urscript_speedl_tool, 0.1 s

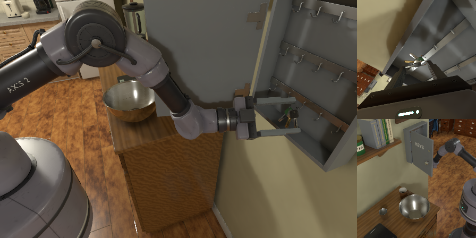R 286 347 430, 99 -11 -7, -2 -64 77, 69. Camera 1544, -2 63 78, 100 3 0

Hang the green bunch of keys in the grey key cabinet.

speedl(in_tool([0.024, -0.004, 0.029, -0.07, -0.01, -0.08]), a=5)
rq_move(109)
